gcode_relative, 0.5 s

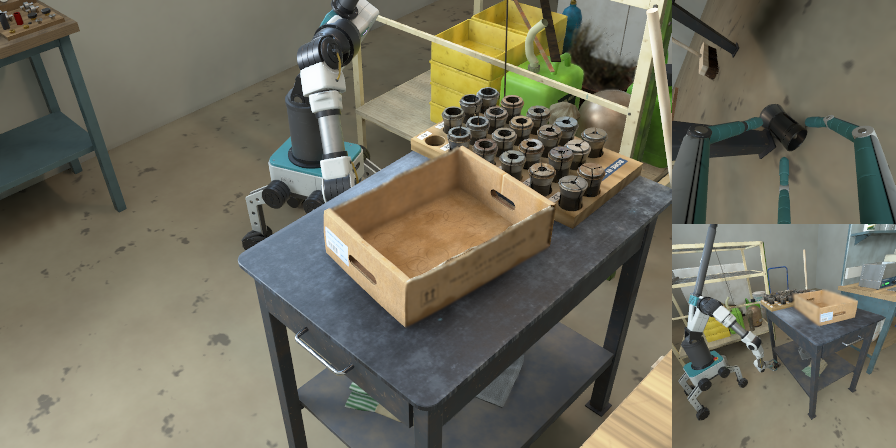R 594 -284 54, 73 -1 -68, -68 1 -73, 74, tips 0 -43 200, 37 21 200, -37 22 199. Base. Camera 1142 -1823 1771, -40 67 -62, 89 45 -8

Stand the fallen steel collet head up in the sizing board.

G91 G1 X13.0 Y-0.1 Z-12.2 A0.0 B0.0 C0.0 S74.1
